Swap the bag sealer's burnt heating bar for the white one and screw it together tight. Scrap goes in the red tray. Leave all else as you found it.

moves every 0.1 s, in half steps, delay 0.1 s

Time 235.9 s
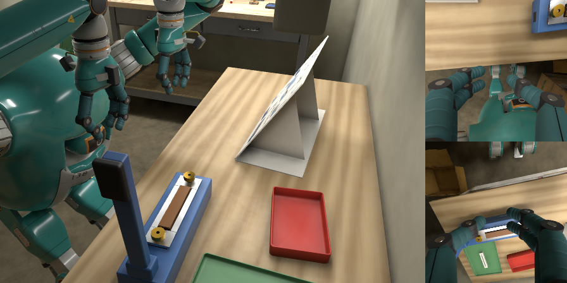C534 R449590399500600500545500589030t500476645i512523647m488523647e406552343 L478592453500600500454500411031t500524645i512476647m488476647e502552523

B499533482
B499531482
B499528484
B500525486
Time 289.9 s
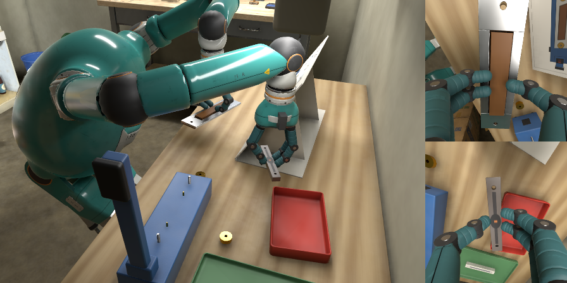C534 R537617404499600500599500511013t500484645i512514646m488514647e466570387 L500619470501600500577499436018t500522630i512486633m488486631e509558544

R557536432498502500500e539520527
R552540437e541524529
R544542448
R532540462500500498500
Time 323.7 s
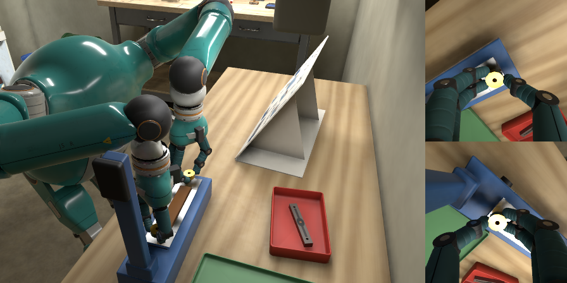C534 R476624362500600500455500589016t500483645i512517646m488516646e403577351 L488625406500600500577500564018t500518645i512483646m488482647e503555479

Lt500493497m500506498
R500500502e498494502 Li500504499m500507498
R500492502e502492502 Lt500492497i500505499
R499480504e504492503 Lm500507497
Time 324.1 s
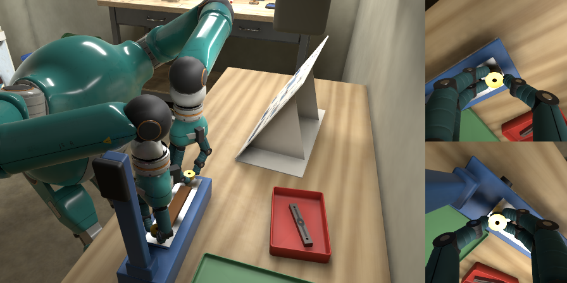C534 R476623362500600500455500589017t500483645i512517646m488516646e403576351 L488626405500600500577500564018t500518645i512483646m488482647e503555479

R500468508t500505499i500497499m500496499e503486505
R501466513
R501474513
R500486510
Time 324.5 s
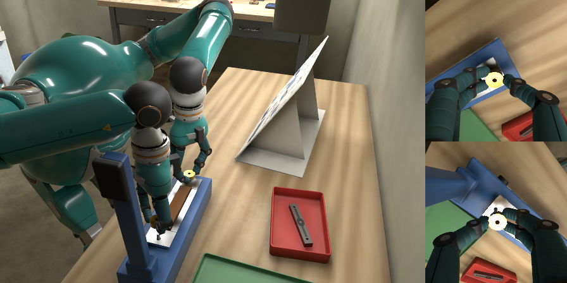C534 R476618363500600500455500589017t500483645i512517646m488517646e404574352 L488626405500600500577500564018t500518645i512483647m488482646e503555479

R501496506
hold
hold
hold
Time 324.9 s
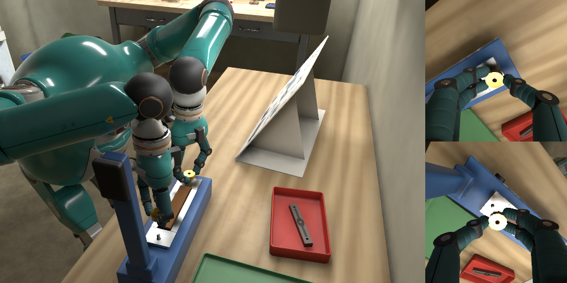C534 R476616365500600500455500589017t500483645i512517646m488517646e405574352 L488626405500600500577500564018t500518645i512483646m488482646e503555479

R499506496
R500512492
R498520489
R498526489
R500524492
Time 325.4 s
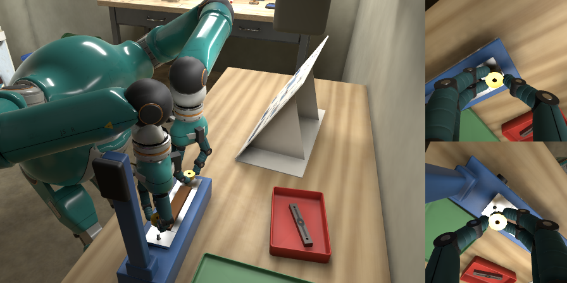C534 R476620363500600500455500589017t500483645i512517646m488517646e404575351 L488626405500600500577500564018t500518645i512483647m488482646e503555479

R499522496
R498518500
R500514500
R500512500
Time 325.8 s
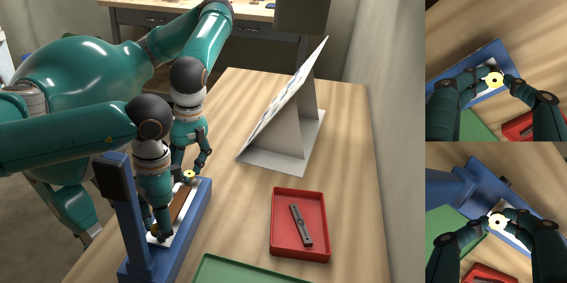C534 R476624362500600500455500589017t500483645i512517646m488517646e403577351 L488626405500600500577500564018t500518645i512483647m488482646e503555479

R500508500
hold
hold
R500502500500548500500t500508497i500493498m500493498 L500498500502546500500t500488496i500508497m500510497
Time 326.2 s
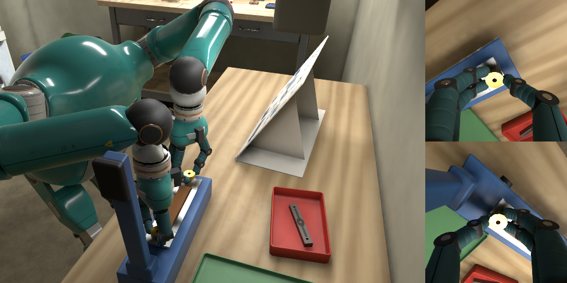C534 R476626362500600500455500589017t500483645i512518646m488517646e403577351 L488626405500600500577500564018t500518645i512483647m488482646e503555479

R498500500500594500500t500510496i500492497m500491497e498492502 L500498498502594500500t500485494i500510496m500512496
R498500500500610500500 L500500498500610500500t500484494i500511496m500513496
R498500500500610500500t500511496i500490497m500489497 L500498498500610500500
R498500500500610500500t500510496i500491497m500490497e498494502 L500498498500610500500
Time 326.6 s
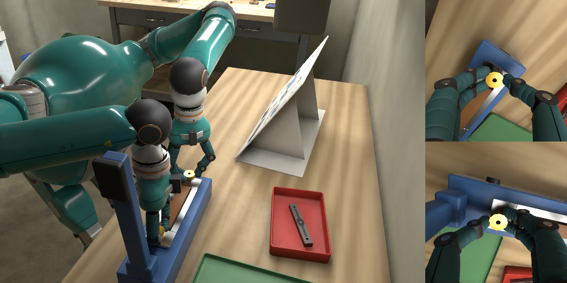C534 R476626362500600500519500598016t500484645i512517646m488517646e403576351 L488626405500600500600500504017t500517645i512484646m488483646e506560478

R500500500500610500500i500492497m500491497 L500500500500610500500m500513495
R500500500500612500500t500511496i500491497m500490497e497488504 L500500500500610500500
R500500500500612500500t500513495i500490497m500489496 L500500500502610500500
R500500500500612500500t500514494i500488496m500488495 L500500500502612500500
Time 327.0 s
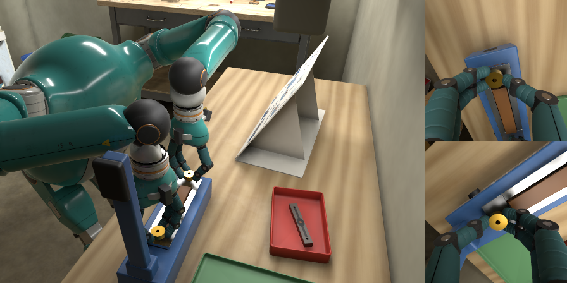C534 R475626362500600500585500552016t500484645i512517646m488516647e402574351 L488626405500600500570500429017t500517645i512484646m488483646e508565477

R500500500500612500500 L500500500500612500500e505512497
R500500500500612500500i500489496 L500500500500612500500
R500500500500610500500m500489496e497488504 L500498500500610500500
R500500500500610500500 L500500502500610500500
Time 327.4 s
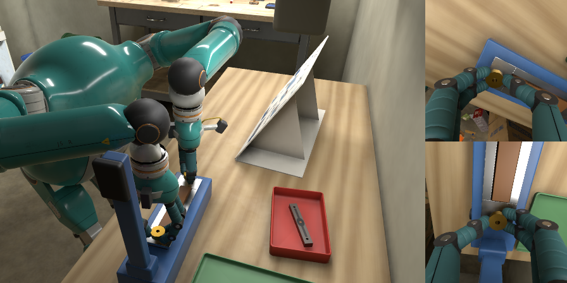C534 R475626363500600500596500471015t500484645i512517646m488516646e402573352 L487626404500600500493500400017t500517645i512484646m488483646e509569476

R500500500500610500500 L500500502500610500500
R500500500500612500500 L502500502502610500500
R502500500500612500500e501488504 L502500502502610500500
R502500498500612502500 L502500502500612500500
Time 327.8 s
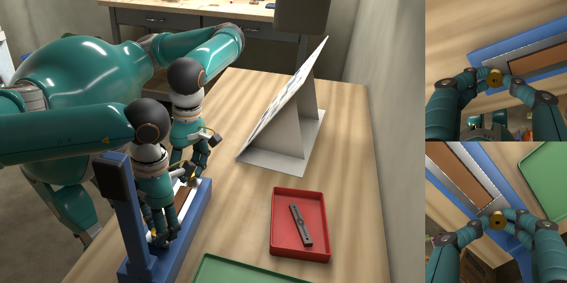C534 R475626363500600501543500410015t500484645i512517646m488516646e402571352 L487626405500600500422500438017t500517645i512484646m488483646e511573476

R502500498500610502500 L502500502500612500500
R502500498498610500500 L502500502502610500500
R502500498498612500500 L502500502502610500500
R502500498500612500500e499488504 L504500503500610500500e504506501
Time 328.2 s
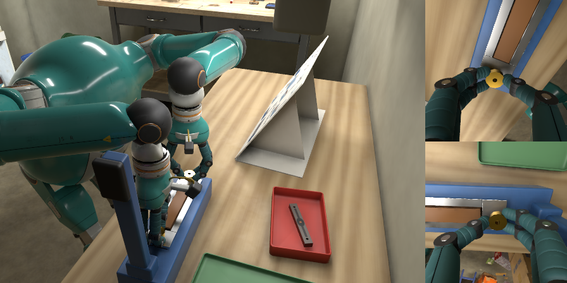C534 R476626363500600500472500404016t500484645i512516646m488516646e402570353 L487626405499600500400499506016t500517645i512484646m488483646e512576476

R502498498500604500500t500511495i500492497m500492497 L504500503500602500500t500488495i500507498m500509497
R500494498500564500500t500504499i500497499m500497499 L504498501500564498500t500496498i500503499m500503499
R499490496500514500500t500499500i500501500m500501500 L504498501500514498500t500501500i500499500m500499500
R498490498500456500500t500498500i500502500m500502500 L502498500500456500500t500502500i500498500m500498500
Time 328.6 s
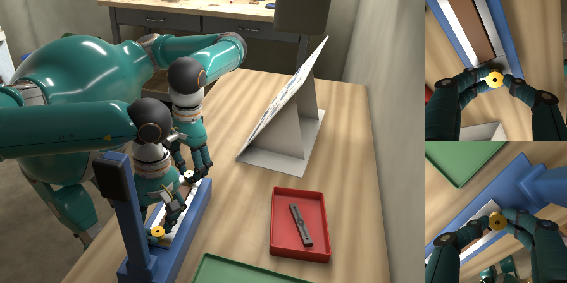C534 R476626363500600500417500445016t500483645i512517646m488516646e402569353 L487626405500600500427500568017t500518646i512484646m488483646e512577476

R500492498500412500500t500498499i500504500m500503500 L502498500500412500500t500502500i500496500m500496500
R500498500500394500500t500497499i500505500m500504500e498502500 L500498498500394500500t500503500i500496500m500495500
R498500502500390500500t500496500m500505500 L500500498498390500500t500505500i500495500
R498500502500390500500t500496500i500503500 L498500498498390500500t500504499m500497500e496484501
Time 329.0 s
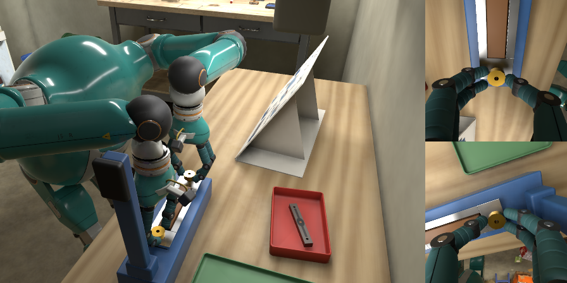C534 R476624363500600500466500406025t500478645i512521646m488520647e402570353 L488625405500600500401500511026t500523646i512480646m488479646e512575476

R498502500500388500500 L498500500500390500500
R500502500500388500500t500499500 L500500500500390500500t500501500
R500500500500390500500i500501500e500506498 L500500498500390500500t500499500
R500500500500390500500 L500500498500390498500
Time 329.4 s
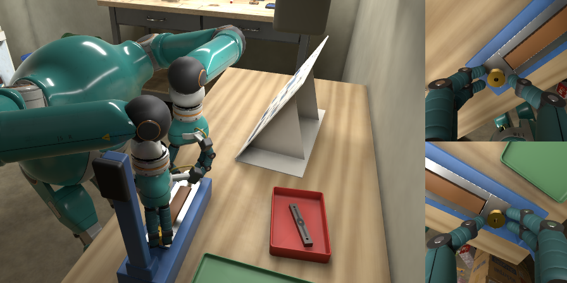C534 R475625363500600500539500408031t500475645i512523646m488523647e402571352 L487625405500600500419500442032t500526645i512477647m488477646e511572476

R498498500500390500500 L500500500500390498500t500499500e493480505
R498500498500390500500 L500500500498388500500
R500500498500390500500e502506498 L502500500498388500500
R500500498500390500500 L502500500500390500500
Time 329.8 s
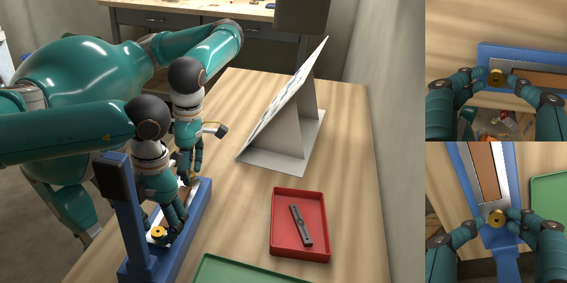C534 R475624362500600500597500476031t500475645i512523646m488523647e402573352 L488625405500600500500500400031t500525645i512477647m488477646e509568477

R500500500500390500500e500500500 L500498500500390500500
R500502500502388500500 L500500500500390500500e489476504
R500500500502388500500 L502500500500388500500
R500500500500390500500 L502500500498388500500
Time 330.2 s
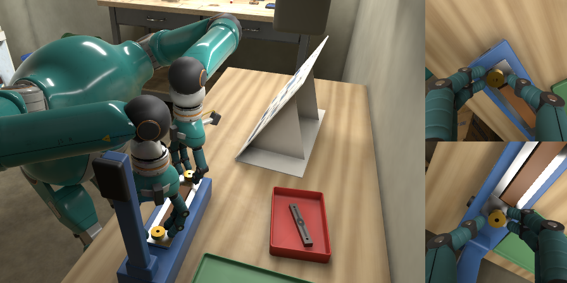C534 R475625362500600500583500556031t500475645i512523646m488523647e403574351 L488625405500600500574500432031t500525645i512477647m488477646e507563477

R502500500500388498500 L500498500498390500500
R502500500500388500500e502506498 L500498502500390500500
R500500498500390500500t500503500i500497500m500496500 L498500502500390500500t500496500i500504500m500504500
R500500500500390500500t500504500i500496500m500495500e500500500 L498500502500390500500t500495500i500505500
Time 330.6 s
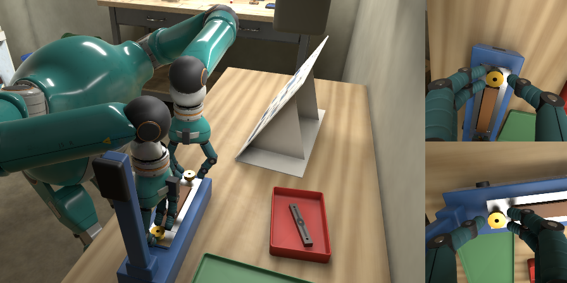C534 R476624362500600500513500599031t500475645i512523646m488523647e403576351 L488625405500600500600500510031t500524645i512477647m488477646e505559478

R500502500500396500500t500504500m500495500 L498502500500396500500t500495500m500504500
R502500500500438500500t500504500i500496500m500495500 L500500500500438500500t500495500i500505500m500504500
R500500500500488500500t500504500i500496500m500496500 L500500500500488500500t500501500i500505500m500504500
R500500500500544500500t500504500i500496500 L500500500500544500500t500498499i500501500m500501500
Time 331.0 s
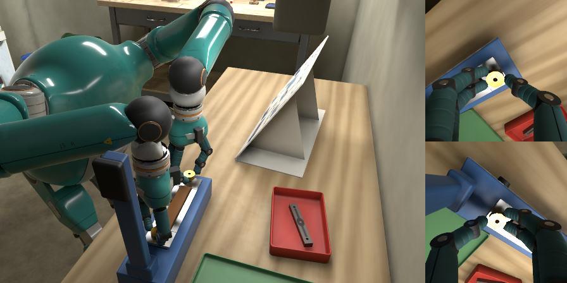C534 R476625362500600500457500590022t500480645i512519646m488518647e403577351 L488625405500600500578500563022t500520646i512481647m488481646e503556478

R498500500500586500500t500502499i500499499m500497499 L500500500500586500500t500492497i500504498m500504498
R500500500500606500500t500508497i500495498m500493497e496492501 L502500500500606500500t500485495i500508497m500508497e513518499
R500500500500610500500t500514494i500490496m500488495 L502502498502610500500t500484494i500511496m500510496
R500500500500610500500t500514494i500489496 L500500498502610500500
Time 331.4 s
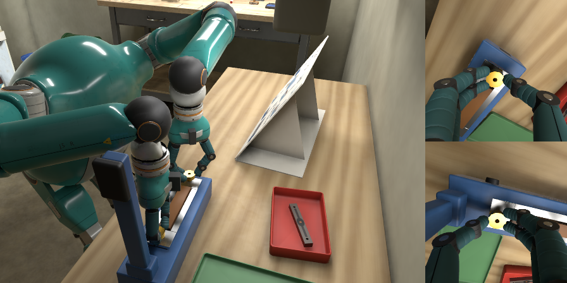C534 R476625362500600500509500600019t500481645i512518646m488517647e403576351 L488625405500600500599500514017t500517645i512483646m488483646e505559478

R500500500500610500500t500514494i500489496m500488496e497488504 L498500500500610500500t500486494i500512496m500512496
R500498500500612500500 L498500500500610500500
R500498500500612500500 L500500500500612500500
R500498500500610500500 L500500500502612500500
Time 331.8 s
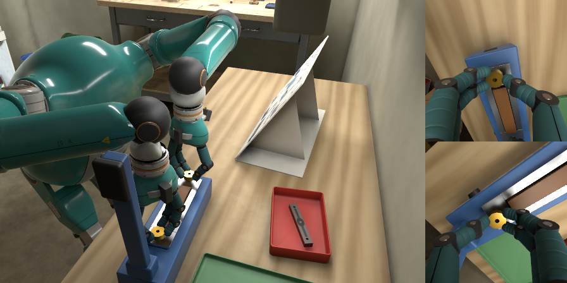C534 R475625362500600500586500552016t500483644i512517646m488515646e402574352 L488625405500600500570500429016t500517645i512484646m488484646e508565477

R500498500500610502500 L500500502502610500500
R502498500500612502500e499490504 L500500502500610500500e507512497
R502498500498612500500 L500500502500612500500
R502498500498610500500 L500500502500610500500
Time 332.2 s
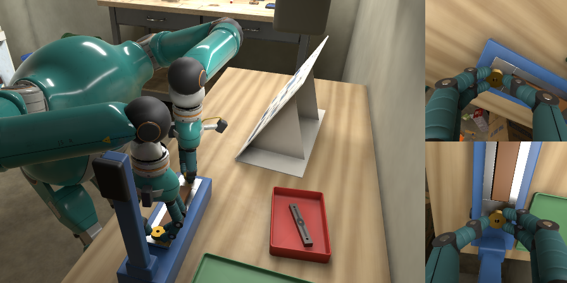C534 R475625363500600500596500471016t500482645i512517646m488515646e402573352 L488625405500600500494500400016t500517645i512485646m488484646e510569477

R500500500500612500500e499488504 L502500502502610500500
R502498498500610500500 L502500502502610500500
R502498498500610500500 L502500502500610500500
R502498498500612500500 L502502502500610500500
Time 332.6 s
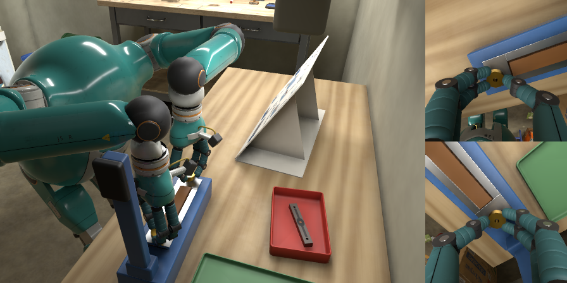C534 R475625363500600500543500410016t500482645i512516645m488515646e402571353 L487625405500600500422500438016t500518645i512485646m488485646e511573476

R502498498500612500500 L502502502502612500500
R502498498500610500500e499488504 L504500503502612500500e502508498
R502498498500610500500t500511496i500493498m500493498 L504500503500610500500t500488496i500507498m500507498
R500498498498612500500t500504499i500498499m500497499 L504500503500610500500t500496499i500503499m500502499
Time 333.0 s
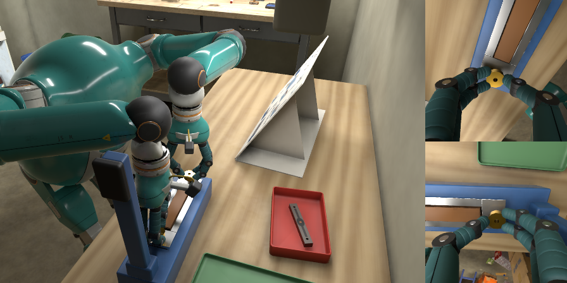C534 R476625363500600500462500407016t500482645i512516645m488515646e402569353 L487625405500600500401500517016t500518645i512485646m488485646e512576476

R500496498498604500500t500499500i500501500m500501500 L504500503502604500500t500501500i500499500m500499500
R500496498500564500500t500498500i500502500m500502500 L504500501500564498500t500502500i500498500m500498500
R502498498500524500500t500497500i500503500m500503500 L502500500500522498500t500503500i500497500m500497500
Rt500497500i500504500m500503500 Lt500503500i500496500m500495500
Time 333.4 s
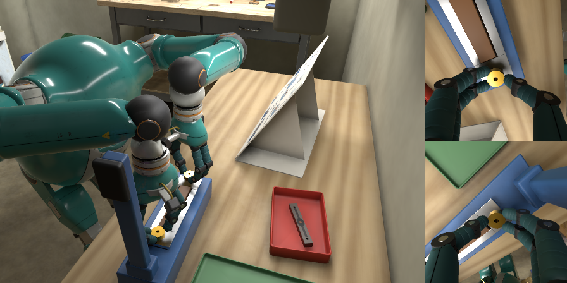C534 R476624363500600500417500444021t500479645i512518646m488517647e402569353 L487625405500600500427500569019t500520645i512483646m488484646e512577476

Ri500503500 L500500500t500503500
Rt500500499 Li500497500
R500500502500488500500t500500499i500501500m500503500 L500500500500490500500i500497500m500498501
R498500502502448500500t500499500i500502500m500504500e498496502 L500500500500450500500t500501500m500498501
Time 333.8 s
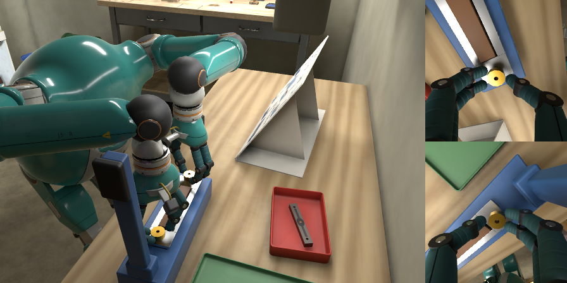C534 R476624363500600500416500445026t500477645i512521646m488520647e402569353 L488625405500600500427500569027t500523646i512479646m488479646e512577475

R498500500502410500500i500502501 L498500500498408500500i500498500
R500500500500394500500 L498498498498392500500m500499500
R500502500500390500500 L500500498500390500500m500499500e495482503
R498500500500388500500 L500500498500390500500
